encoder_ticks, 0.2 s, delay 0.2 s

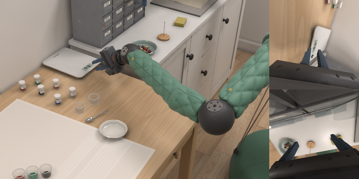R joints 92 14 -82 89 91 -98 75, 776 131 959, 0 0 -100, 0 -100 0, 110. L joints 22 75 -29 112 38 -42 -45, 797 552 801, 83 -1 -55, 55 -1 83, 22. Torso joints 528. Camera -172 1881 1856, 41 -70 -58, -85 -52 3
3091,2211,1118,3063,3085,928,2903,110,2298,2897,1714,3322,2479,1572,1534,22,528

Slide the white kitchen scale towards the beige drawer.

3091,2211,1118,3063,3085,928,2903,110,2292,2881,1720,3320,2444,1576,1553,22,529
